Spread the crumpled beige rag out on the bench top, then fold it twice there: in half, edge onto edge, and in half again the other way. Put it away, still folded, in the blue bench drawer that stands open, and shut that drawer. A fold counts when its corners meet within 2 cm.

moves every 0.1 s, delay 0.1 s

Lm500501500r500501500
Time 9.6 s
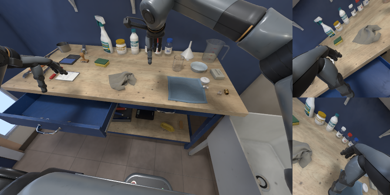C549 R506561374500600500514500599096t517487622i529606624m506607625r482607621e577526301 L398573341499600500487500401096t517513622i529394623m506393625r482393621e381584251

R497502499t500502501i500499501m500499500r500498500 L503501504500502500500t500498501i500501501r500502500
R492505499500499500500t500508502i500496501m500497500r500495500 L508503511500506500500t500492502i500505501m500503500r500505500
R486509498500497500500t500504501m500495500 L515506520500510500500t500495501i500504501m500505500r500505500
R480514497500496500500t500503501i500496501m500495500r500496500 L521509529500514500500t500493502i499507501m500503500r501507500
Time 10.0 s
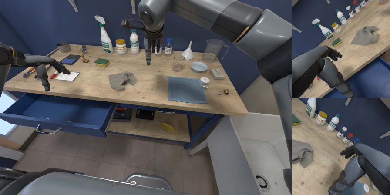C549 R503563373500600500512500599094t517493623i529603624m506604625r482602621e575527302 L401575346499600500478500402095t517508623i529398624m506396625r482398621e381583255

R476516497500495500500t500504500i499494500m500495500r500495500 L524510534500516500500t500484503i499512502m500505500r501506500
R475517497500495500500t500505500m500495500 L525510536501518500500t500497500i500505500m500504500
R475517496500495500500t500505500i500495500m500495500r500495500 L526510536501518500500t500498499i500503500m500505500r500505500
R474517495500495500500t500504500i500495500m500495500r500495500 L526510536501518499500i500500499m500506500r500505500
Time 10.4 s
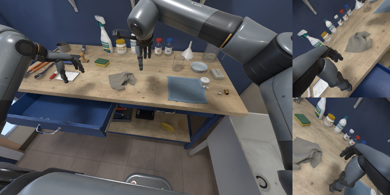C549 R493569372500600500506500600084t517497624i528596625m506599625r483598621e571529303 L410579359499600500457499410079t517499625i528406625m506400624r483403621e381579264

R475516495500496500500t500505500i499494500m500495500r500495500 L527510536501518499500t500496499i500503499m500510500r500505500
R475517496500496500500t500505500i499495500m500495500r500495500 L527511536501518500500t500497500i500504500m500506500r500505500
R475517496500495500500t500509500i500495500m500490500r501491500 L527511536501518500500t500492500i500504500m500508500r500505500
R475517496500495500500t500505500i499494500m500495500r500495500 L527510536501518500500t500496500i499506500m500505500r500505500
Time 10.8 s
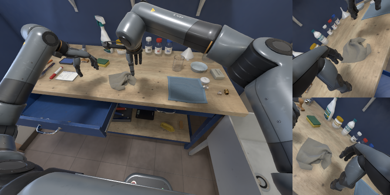C549 R482577370500600500499500600073t517502624i528590625m506593625r483592621e564531305 L422583375499600500435499424072t517498624i528409625m506409624r483409621e386575279

R475516496501495501500t500509500i499490500m500491500r501491500 L527510536501518500500t500491500i499511500m500510500r501509500
R475517496501495501500t500504500i499495500 L527510536501518500500t500496500i500503500m500502500r500505500
R476519496500496500500t500509500i500495500m500490500r501490500 L527512535500518500500t500484499i499508500m500505500r500506500
R477522496500496500500t500504500i500495500m500495500r500495500 L526515533500517500500t500499500i500503500m500503500
